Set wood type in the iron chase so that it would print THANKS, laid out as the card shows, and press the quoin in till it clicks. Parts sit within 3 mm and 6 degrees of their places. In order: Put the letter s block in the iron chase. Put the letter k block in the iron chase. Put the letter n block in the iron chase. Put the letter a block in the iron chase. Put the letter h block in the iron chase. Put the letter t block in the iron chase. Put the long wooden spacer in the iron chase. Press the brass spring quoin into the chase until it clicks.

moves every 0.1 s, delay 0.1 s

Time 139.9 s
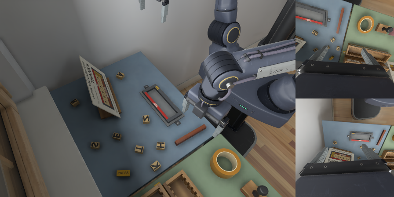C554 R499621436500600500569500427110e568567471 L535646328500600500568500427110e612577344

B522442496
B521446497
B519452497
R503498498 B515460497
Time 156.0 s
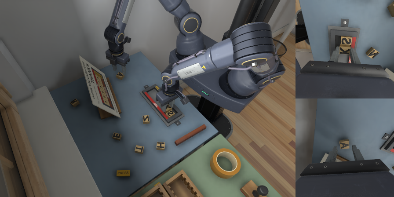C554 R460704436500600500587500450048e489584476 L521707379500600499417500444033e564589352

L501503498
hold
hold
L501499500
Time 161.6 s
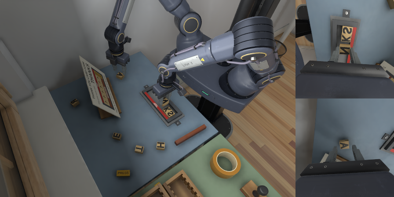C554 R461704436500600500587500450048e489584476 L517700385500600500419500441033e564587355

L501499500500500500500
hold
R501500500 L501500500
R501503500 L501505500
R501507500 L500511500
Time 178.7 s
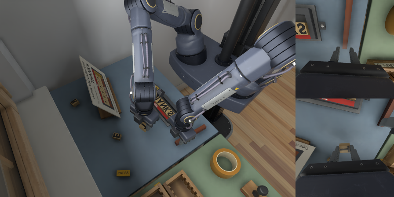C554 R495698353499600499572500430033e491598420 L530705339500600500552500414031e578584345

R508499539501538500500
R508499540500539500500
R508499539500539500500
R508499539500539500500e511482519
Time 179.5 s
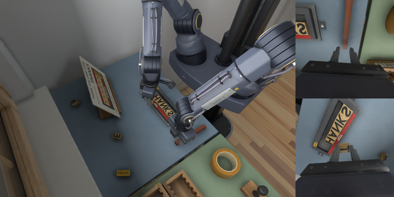C554 R501697386499600500465500406033e502579437 L530705339500600500552500414031e578584345

R507501535500535499500
R506503530501529500500
R505508520501519500500
R503511511500511500500
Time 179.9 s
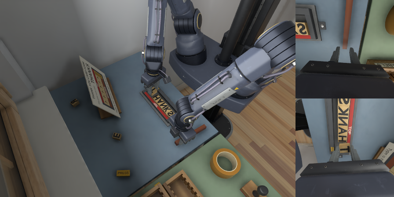C554 R504698400500600500424500435033e508574443 L530705339500600500552500414031e578584345

R501508504
hold
hold
hold
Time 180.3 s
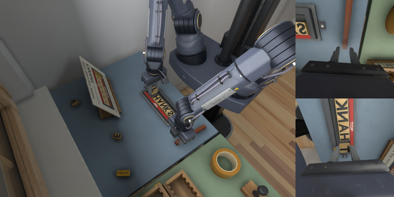C554 R505702403500600500418500443033e509574441 L530705339500600500552500414031e578584345

hold
hold
R501500500
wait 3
R501505501500501501500 L500503500
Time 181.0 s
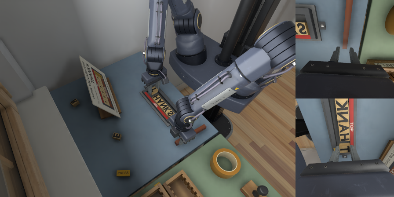C554 R505702403500600500418500443033e509574440 L530705339500600500552500414031e578584345

R501511501 L500508500
R501514499 L500511499499500500500
R500515498 L500512500
R500512498 L500510501
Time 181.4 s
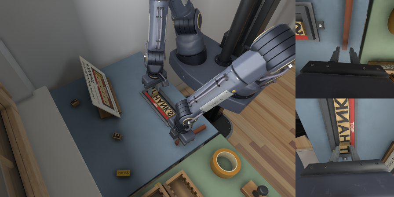C554 R505706403500600500417500444033e508576436 L530708338500600500552500414031e576586345

R500507498 L500507501
L501504501
hold
hold
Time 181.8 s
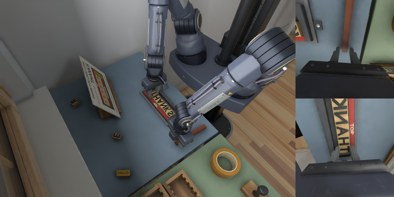C554 R505709402500600500417500444033e508578432 L530712339500600499552500414031e573587344

hold
R500500501500500500515 L500499500500500500469
hold
hold
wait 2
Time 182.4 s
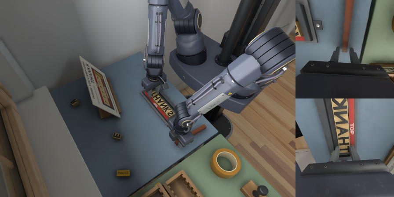C554 R505709402500600500417500444040e507578432 L530711338500600500552500414028e573588344

hold
hold
hold
R501496500 L501494501
R501489500e499495512 L501486501
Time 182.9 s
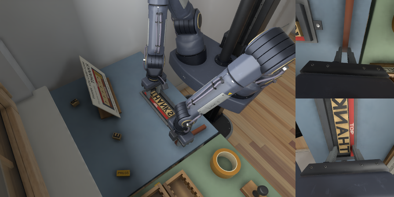C554 R505709402500600500417500444048e507578432 L530711339500600500552500414016e573588344

R498479502e499491523 L499475505500503500500
R493472506e500488532 L497467512500507500500
R484473512500500500522 L494470522500513500500
R471481519 L490482532500519500500
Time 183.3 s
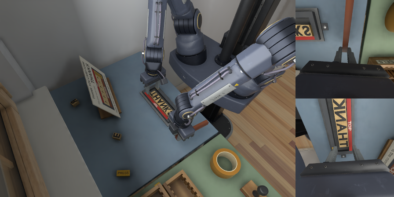C554 R503700403499600500418500443048e508575441 L529700342500600499546500411016e579583347

R461489525 L488493537500522499500
R455493528 L488498540500523499500
R452495531 L488499542501524500500
R452495531 L488499541501524500500
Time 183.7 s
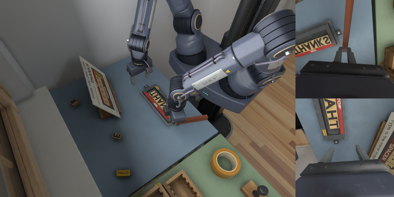C554 R486696414500600500417500444070e505573454 L524698358500600499514499401016e577581352

R454495530 L488499539500523500500
R454495529 L488500539500523500500
R457495528 L488500540501523501500
R462495525 L488499541501524501500
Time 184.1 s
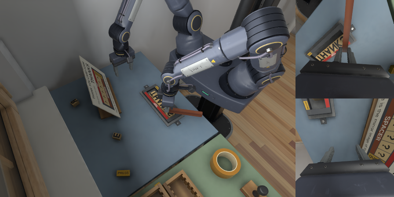C554 R465694427500600500417500444070e501575463 L519698375500600500480500402016e570582356

R471496519 L488499541500524500500
R480498512 L488499539500523500500
R489498507 L489500539500523500500
R496498503500500500500 L489499540501524500500
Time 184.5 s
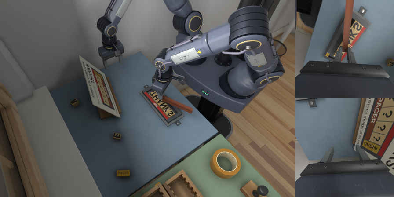C554 R454693434500600500417500444070e498577466 L513697392500600500447500415016e563584362

L489500539500523500500
L489502537500522501500
L492506531500518501500
L495511519500511500500
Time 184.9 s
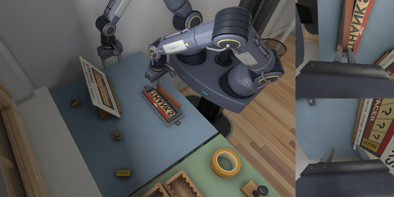C554 R453693435500600500417500444070e497577466 L508698408500600500422500437016e555589369

L498511508500505500500
hold
hold
hold
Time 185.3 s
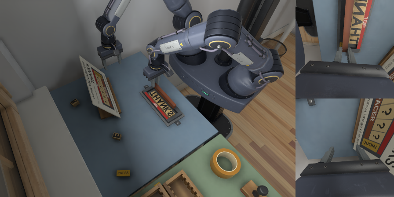C554 R453693435500600500417500444070e497577466 L507702412500600500418500443016e551592372

hold
hold
L502500499
hold
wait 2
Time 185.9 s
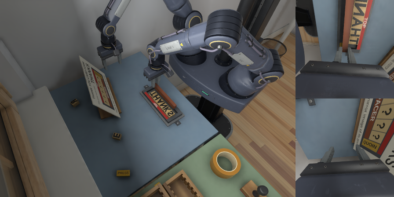C554 R453693435500600500417500444070e497577466 L507702411500600500418500443016e551592371

L501499500500501500500
L500500500
L500504499
L500507499
L500507499
